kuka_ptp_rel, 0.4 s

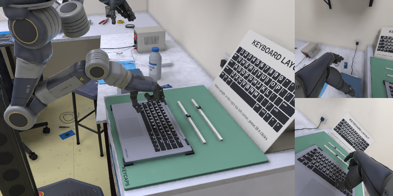R joints 34 -17 -9 136 12 -70 -20, 377 -280 113, 24 -7 -97, 96 -10 25, 48, tips 15 4 124, 15 90 124, 6 43 74, -10 40 66, -21 39 60. L joints -62 84 70 126 -54 -95 -20, 451 137 283, 16 -48 -86, -91 -41 6, 96, tips 15 12 123, 21 -106 124, 4 -106 125, -13 -107 122, -28 -104 102. Torso joints 662. Base. Camera 46 -962 607, 36 77 -53, 90 -43 0

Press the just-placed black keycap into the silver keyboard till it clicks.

R: PTP_REL {A1 3.17, A2 1.03, A3 7.28, A4 1.54, A5 10.14, A6 -7.09, A7 -9.28}
R: GRIP(47.6)
L: PTP_REL {A1 -0.06, A2 -0.15, A3 0.24, A4 0.12, A5 0.24, A6 0.10, A7 -0.07}
SET_torso({t1 1.2})
